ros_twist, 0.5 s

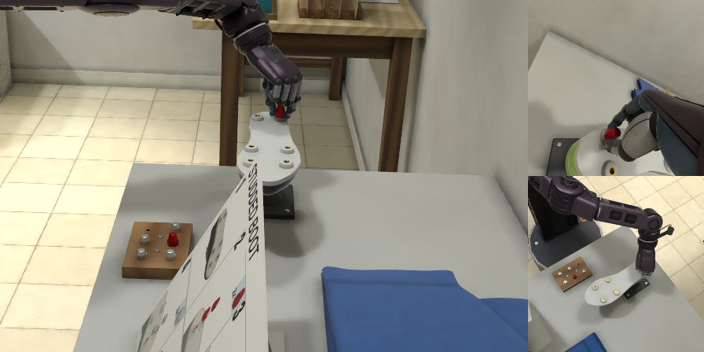R 633 43 966, 0 0 -100, 84 -55 0, 4, tips 9 27 104, 16 50 106, 5 38 52, -9 36 47, -18 35 43. Base. Camera 583 -1344 1499, 2 90 -43, 100 0 4

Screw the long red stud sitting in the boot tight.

twist: {linear: {x: -0.001, y: 0.001, z: 0.020}, angular: {x: 0.00, y: 0.00, z: 0.00}}
gripper: {position: 0.004}
thumb: {thumb_x: -0.023, thumb_y: -0.032, thumb_z: 0.010}
index: {index_x: -0.001, index_y: 0.032, index_z: 0.012}
middle: {middle_x: 0.000, middle_y: 0.000, middle_z: 0.000}
ring: {ring_x: 0.000, ring_y: 0.000, ring_z: 0.000}
little: {little_x: 0.000, little_y: 0.000, little_z: 0.000}
cmd_vel: {linear: {x: 0.000, y: 0.000}, angular: {z: 0.000}}
